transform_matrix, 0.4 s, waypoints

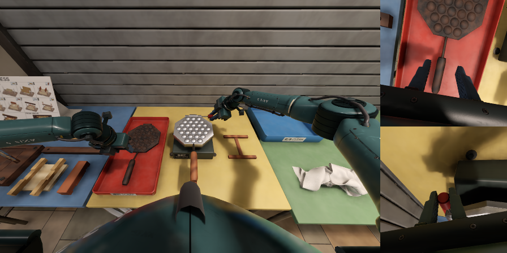R 652 -122 109, 31 46 -83, -94 1 -35, 21. L 410 270 136, 30 0 -95, -1 -100 -1, 46. Base. Head 0 45. Camera 110 0 568, 71 0 -70, 0 -100 0
right matrix: 0.154 -0.938 0.312 0.652 -0.887 0.008 0.462 -0.122 -0.436 -0.347 -0.830 0.109; gripper: 0.021
left matrix: 0.955 -0.013 0.297 0.410 -0.015 -1.000 0.005 0.270 0.297 -0.009 -0.955 0.136; gripper: 0.046
base: 0.000 0.000 0.000
head: 0.000 0.781

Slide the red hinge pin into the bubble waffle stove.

right matrix: 0.152 -0.938 0.313 0.653 -0.888 0.009 0.460 -0.087 -0.434 -0.348 -0.831 0.109; gripper: 0.000
left matrix: 0.955 -0.014 0.297 0.410 -0.016 -1.000 0.005 0.270 0.297 -0.009 -0.955 0.136
head: -0.002 0.778
